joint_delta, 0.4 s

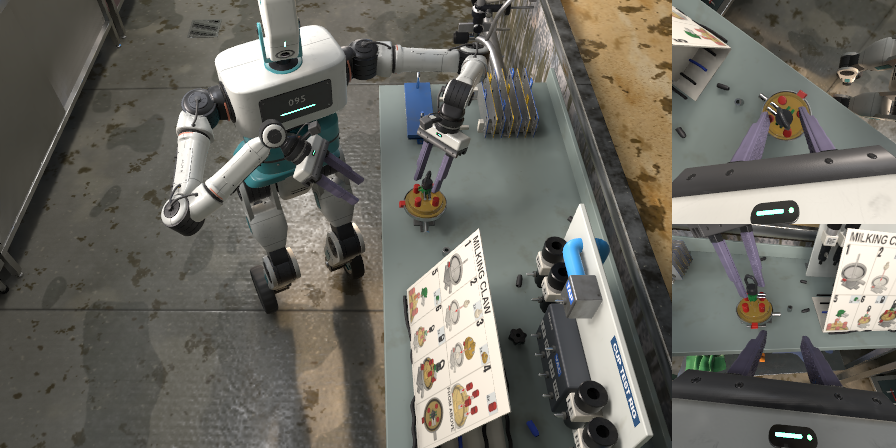R joints 72 29 -58 133 -120 80 40, 408 48 196, 45 62 -64, 81 -59 0, 60. L joints 83 66 -63 112 -77 92 -23, 430 249 151, 12 -31 -94, -94 -33 -1, 52. Torso joints 333. Base. Camera 1321 -347 1327, -58 21 -79, 40 91 -5

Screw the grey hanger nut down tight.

R500500501500501500500500 L574376428461440644590500 B500500500
